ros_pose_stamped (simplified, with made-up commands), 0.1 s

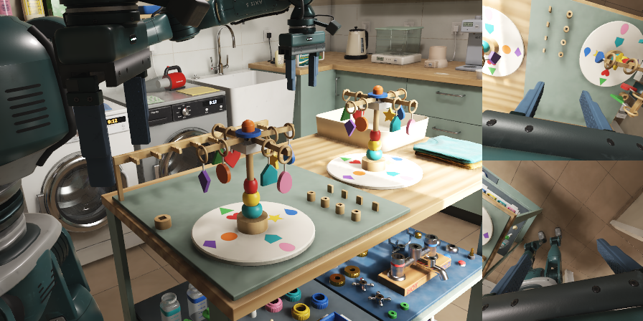R 339 -271 1237, 0 0 -100, 0 -100 0, 110. L 560 414 1174, 0 0 -100, -76 -64 0, 60. Base. Camera 489 -680 1372, -8 94 -34, 100 6 -5
right_pose: {position: {x: 0.3390, y: -0.2713, z: 1.2370}, orientation: {x: -1.000, y: 0.000, z: 0.000, w: 0.000}}
right_gripper: {position: 0.1100}
left_pose: {position: {x: 0.5600, y: 0.4136, z: 1.1738}, orientation: {x: 0.907, y: -0.422, z: -0.001, w: 0.001}}
left_gripper: {position: 0.0604}
base: {forward: 0.0000, left: 0.0000, turn_left: 0.000}

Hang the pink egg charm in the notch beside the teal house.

finished: true
